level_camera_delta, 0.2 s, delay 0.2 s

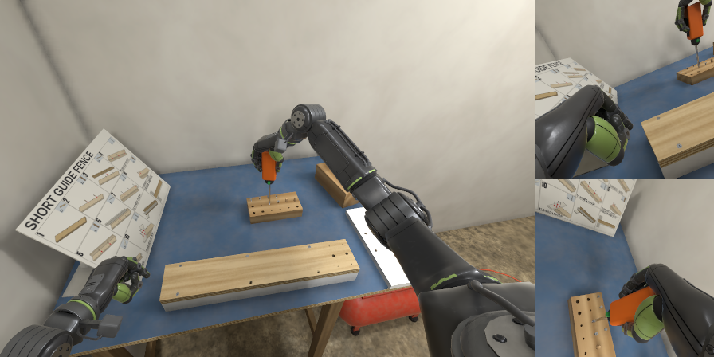R -4 452 604, -1 100 6, -86 -4 50, 32, tips -5 20 121, 20 64 124, 5 71 124, -13 79 121, -28 68 109. L -286 540 312, 28 83 48, 16 46 -88, 0, tips 21 -44 80, 17 -48 124, 6 -44 75, -10 -40 66, -22 -38 59. Base. Camera 1448, 0 63 78, 100 0 0

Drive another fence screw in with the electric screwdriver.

R501498499499500500485t515548481i500478491m499485496r500493499l500500500 L500500500500500500500t500500500i499500500m500501500r500500500l501500501 B500500500
